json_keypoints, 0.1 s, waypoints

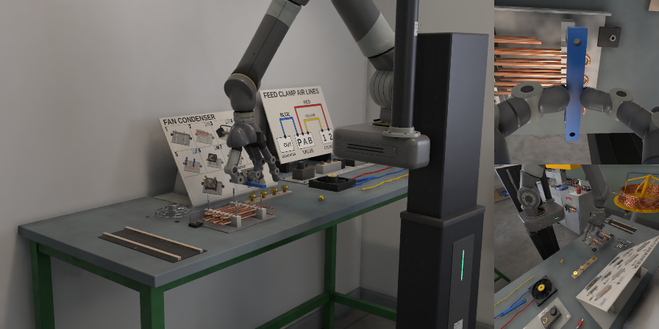R 366 278 103, 0 -7 -100, 11 -99 7, 8, tips 0 -19 158, 30 95 176, 0 13 160, -30 96 176. Base. Camera -866 1416 466, 72 -67 -18, -68 -73 0
{"arm": {"points": [365.5, 286.5, 222.5, 364.5, 292.5, 101.8, 367.6, 264.4, 103.7], "thumb": [0.0, -18.7, 158.3], "index": [30.3, 94.8, 176.0], "middle": [0.0, 12.9, 160.4], "ring": [-30.3, 95.5, 176.3]}, "base": [0.0, 0.0, 0.000]}

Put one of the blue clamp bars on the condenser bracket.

{"arm": {"points": [359.9, 291.7, 210.7, 359.9, 294.2, 90.3, 361.9, 274.4, 91.5], "thumb": [0.0, -13.6, 155.4], "index": [30.3, 94.4, 176.2], "middle": [0.0, 2.2, 154.3], "ring": [-30.3, 95.4, 176.4]}, "base": [0.4, 0.0, 0.001]}
